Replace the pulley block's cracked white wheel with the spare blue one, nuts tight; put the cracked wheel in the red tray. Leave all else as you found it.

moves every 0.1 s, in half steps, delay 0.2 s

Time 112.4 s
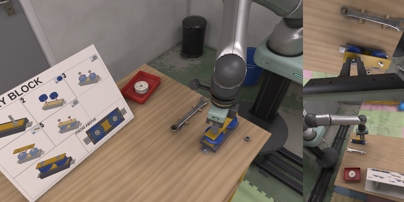C546 R541648357500600500556500583017e572567440

R500502500500612500500
R500502500500612500500
R500502500500612500500
R500502500500614500500
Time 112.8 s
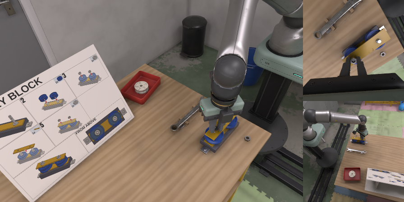C546 R541648357500600500600500510017e576563437

R500502500500614500500
R500502500500612500500e517490487
R500502500500612500500
R500502500500614500500
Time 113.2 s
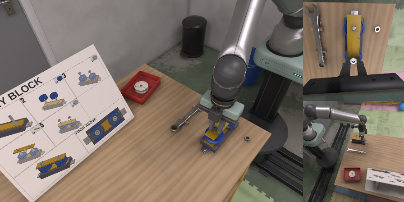C546 R541648357500600500571500430017e582560433

R500502500500614500500
R500502500500612500500
R500502500500612500500
R500502500500612500500e519496486
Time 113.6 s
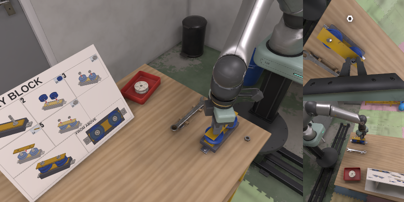C546 R541648357500600500492500400017e586558429

R500502500500614500500
R500502500500612500500
R500502500500604500500
R500502500500564500500
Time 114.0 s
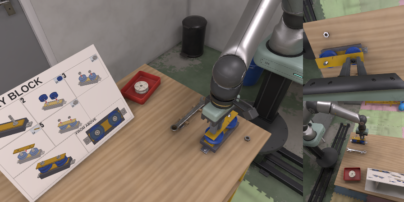C546 R541648357500600500419500442017e591557425

R500502500500522500500
hold
hold
R500502500500500500510
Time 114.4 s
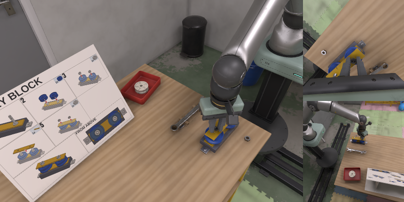C546 R541648357500600500401500489017e594556422

hold
hold
hold
R500498500500490500500
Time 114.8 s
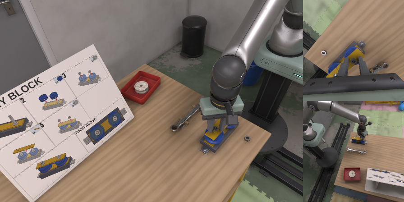C546 R541649358500600500401500489027e594556422

R500498500500450500500
R500500500500410500500e478502519
R500502500500392500500
R500500500500388500500
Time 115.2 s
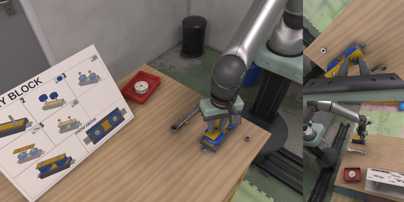C546 R541648357500600500404500473027e593556423

R500500500500386500500
R498500501500388500500
R500500500500388500500e475510522
R502500499500388500500
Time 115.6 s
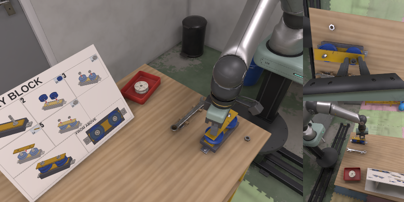C546 R541649357500600500457500410027e588557427

R500500500500388500500
R500500500500388500500
R498500501500388500500
R500500500500388500500e472516518
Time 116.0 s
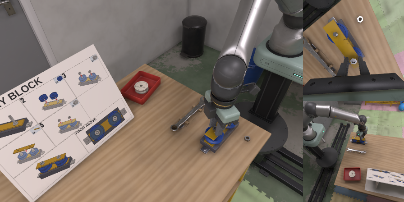C546 R541648357500600500541500409027e583559431

R500500500500388500500
R500502500500388500500
R502500499500388500500
R500500500500388500500
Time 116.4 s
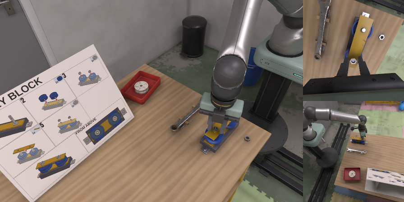C546 R541648358500600500596500472027e578562436

R498500501500388500500e477520515
R500502500500388500500
R500500500500388500500
R500500500500388500500
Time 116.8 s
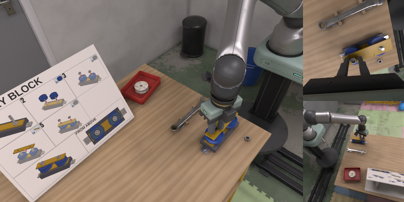C546 R541648357500600500583500555027e573566439

R500500500500388500500e479524512
R500502500500388500500
R500500500500388500500
R500500500500394500500
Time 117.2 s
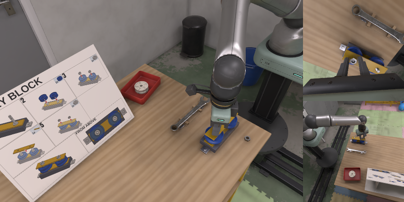C546 R541648357500600500512500599027e569570441

R500500500500432500500
R500500500500472500487
R500500500
Re497506503
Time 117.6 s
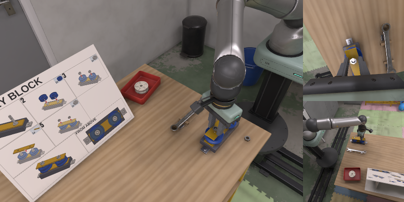C546 R541649358500600500443500582027e566574443

R500500500500500500500
R500500500500508500496
R500500500500548500500
R500500500500592500500
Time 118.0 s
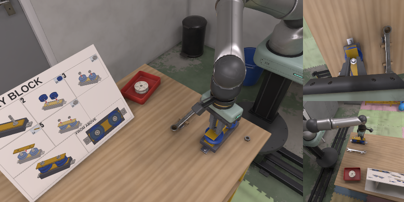C546 R541648357500600500440500580017e566575443

R500500500500610500500
R500500500500612500500e514480492
R500500500501612502500
R500500500501612502500
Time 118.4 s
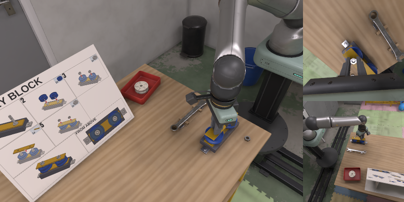C546 R541648357501600500495500600016e569571441

R500500500500612500500e518482489
R500500500500614500500
R500500500500614500500
R500500500500614500500
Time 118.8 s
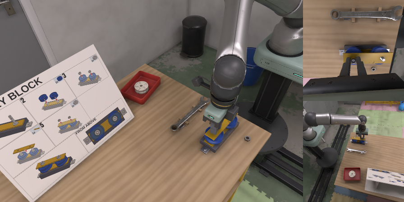C546 R541649357500600500573500569016e572567439

R500500500500614500500e519486486
R500500500500614500500
R500500500500612500500
R500500500500612500500
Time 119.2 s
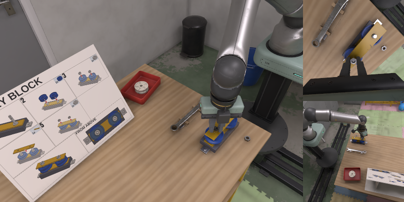C546 R541649357500600500599500488016e577563436

R500500500500612500500
R500500500500614500500e518492484
R500500500500612500500
R500500500500612500500
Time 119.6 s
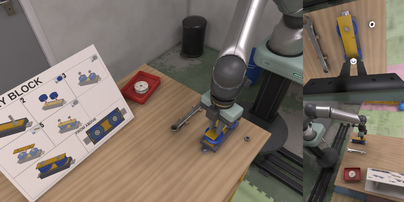C546 R541649357500600500554500416016e583559432

R500500500500614500500
R500500500500614500500
R500500500500612500500e518494484
R500500500500612500500
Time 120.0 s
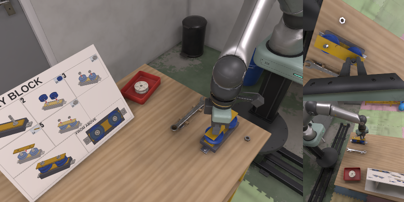C546 R541649357500600500471500404016e588558428

R500500500500614500500
R500500500500606500500
R500500500500564500500
R500500500500522500500
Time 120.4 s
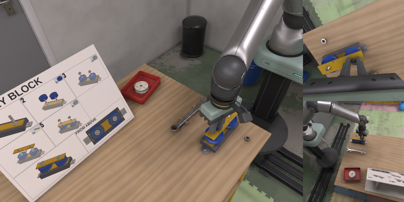C546 R541649357500600500408500461016e592556424

hold
hold
R500500500500498500510
hold
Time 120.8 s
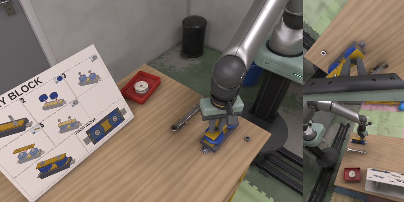C546 R541649357500600500401500489016e594556422

R500500500500500500500
hold
R500500500500492500500
R500500500500452500500
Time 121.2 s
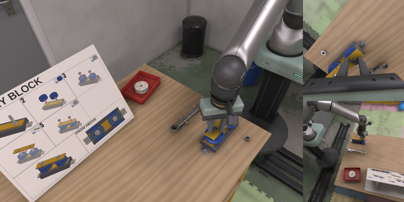C546 R541649357500600500401500489026e594556422

R500500500500410500500
R500502500500390500500e473504522
R500502500500388500500
R499500502500388500500
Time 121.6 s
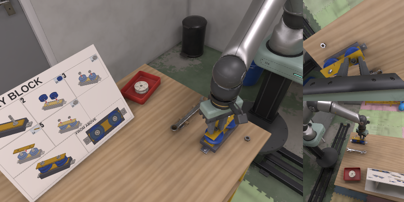C546 R541649357500600500411500454026e592556424

R500498500500386500500
R500500500500388500500
R500500500500388500500e474512520
R502500499500388500500
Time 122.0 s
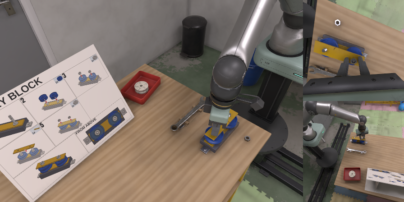C546 R541649358500600500478500402026e587558428

R500500500500388500500
R500500500500388500500
R498500501500388500500
R500500500500388500500e472518518
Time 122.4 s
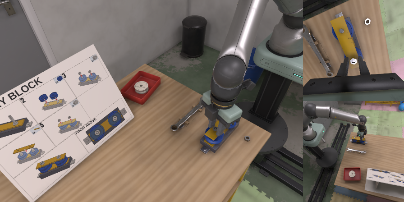C546 R541649357500600500560500420026e582560433

R502500499500388500500
R500500500500388500500
R500502500500388500500
R500502500500388500500
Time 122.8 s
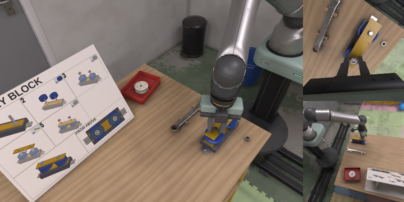C546 R541649358500600500600500494026e577563437

R500500500500388500500e479522512
R500498500500388500500
R500500500500388500500
R500500500500388500500e480522512
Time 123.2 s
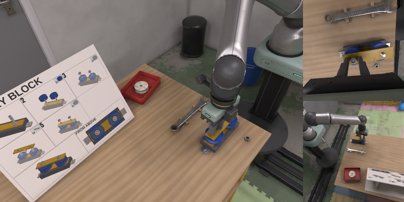C546 R541649357500600500569500572026e572567439

R500502500500388500500
R500502500500388500500
R502500499500396500500
R500500500500432500500e488516508
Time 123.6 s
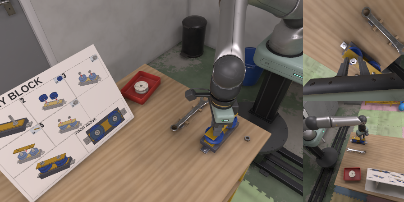C546 R541649358500600500490500600026e568572442

R500500500498472501487
R500500500500492500500
hold
R500500500
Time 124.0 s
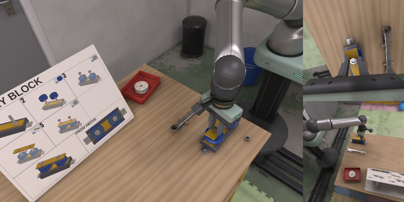C546 R541649357500600500441500581017e566575443

R500500500500510500496
R500500500500550500500
R500500500500590500500
R500500500500610500500
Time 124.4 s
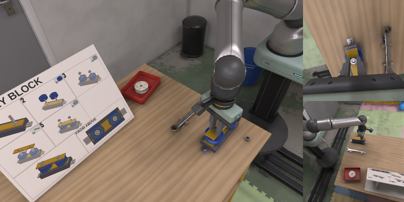C546 R541649357500600500443500582016e566575443

R500500500500614500500e516480491
R500500500500612500500
R500500500500612500500
R500500500500612500500e518482489
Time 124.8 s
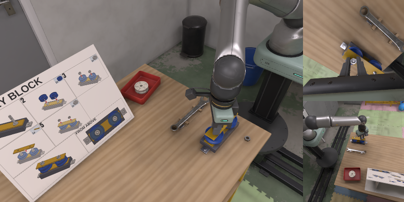C546 R541649357500600500517500599016e569570441

R500500500502614499500
R500500500502614499500
R500500500500614500500
R500500500500612500500e519484486
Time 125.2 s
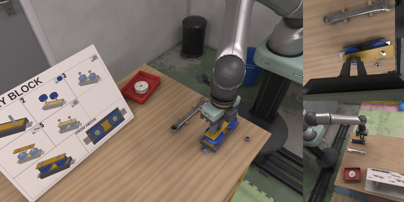C546 R541649357500600500586500551016e573566438

R500500500500612500500
R500500500500614500500
R500500500502614499500
R500500500500612500500e518490484
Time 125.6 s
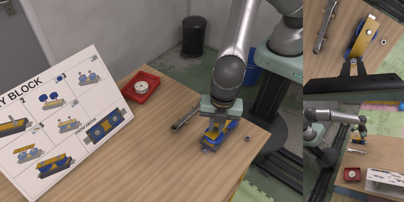C546 R541649357500600500594500467016e578562435

R500500500500612500500
R500500500500614500500
R500500500500614500500
R500500500500612500500
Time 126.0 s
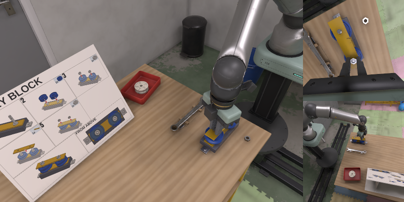C546 R541649357500600500535500406016e583559431

R500500500500612500500e518494484
R500500500500614500500
R500500500500614500500
R500500500500612500500
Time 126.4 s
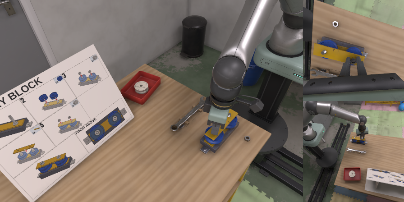C546 R541649357500600500451500413016e588557427

R500500500500604500500
R500500500500564500500
R500500500500522500500
hold
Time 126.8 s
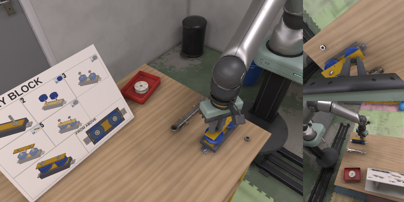C546 R541649357500600500402500479016e594556423

hold
R500500500500500500510
hold
hold
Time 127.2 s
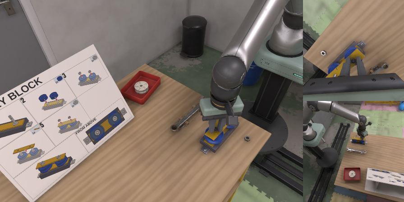C546 R541649357500600500401500489016e594556422

hold
R500500500500492500500
R500500500500452500500e485502513
R500500500500408500500
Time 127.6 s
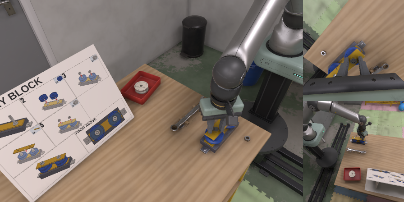C546 R541649357500600500401500489026e594556422

R498500501500390500500
R500500500500388500500
R500500500500388500500
R501500502500388500500
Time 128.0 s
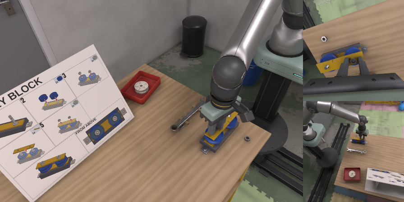C546 R541649357500600500423500436026e590557426

R500500500500388500500e473510520
R500500500500388500500
R500500500500388500500
R502500499500388500500
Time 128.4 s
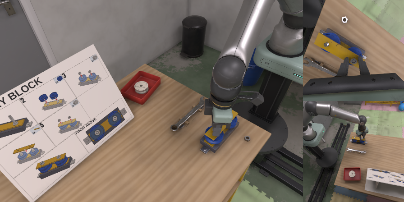C546 R541649357500600500499500400026e585558430

R500500500500388500500e476514517
R500500500500388500500
R500502500500388500500
R500500500500388500500
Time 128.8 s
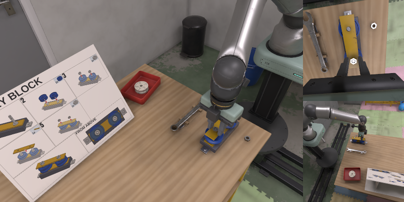C546 R541649357500600500576500435026e580561434

R500500500500388500500e476518517
R500500500501388502500
R500502500500388500500
R500500500500388500500
